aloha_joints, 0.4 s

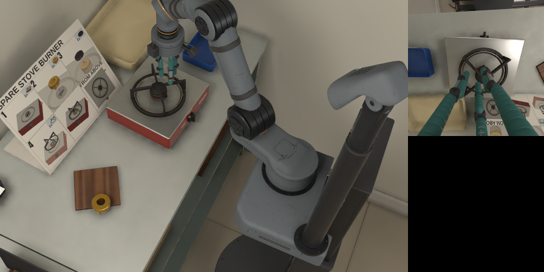R joints 19 7 30 99 -16 60 -82, 543 -219 174, 0 0 -100, -63 77 0, 34. Torso joints 799. Base. Camera 3 835 1608, 20 -52 -83, -91 -41 4
[0.339, 0.123, 0.517, 1.733, -0.279, 1.048, -1.429, 0.27, 0.799, 0.000, 0.000, 0.000]

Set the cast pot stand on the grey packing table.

[0.330, 0.134, 0.591, 1.779, -0.236, 0.904, -1.388, 0.27, 0.799, 0.000, 0.000, 0.000]
